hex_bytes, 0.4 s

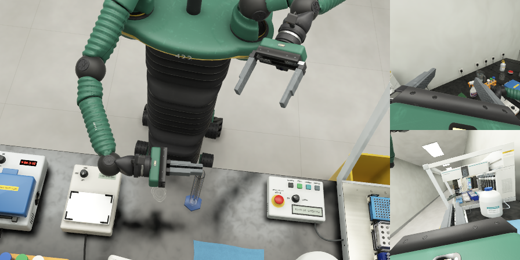R 124 1218 553, 100 0 -3, -3 0 -100, 6. L 240 878 600, -44 24 -87, -78 37 50, 110. Camera 1503, 8 87 49, 100 -9 0

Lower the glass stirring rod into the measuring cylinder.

7277F8800800800800FFF800800800800800800000
